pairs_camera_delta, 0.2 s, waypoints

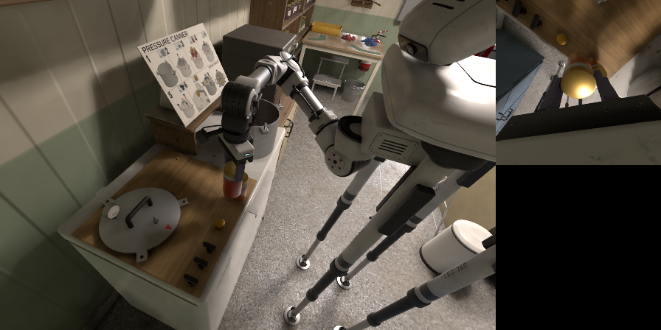R -41 15 644, -9 71 70, -49 -64 59, 56. Base. Camera 1528, 9 -71 -69

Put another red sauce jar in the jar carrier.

position x=+14 y=-49 z=-27 rotation rx=+0.0 ry=-0.1 rz=+0.1 grip=-10
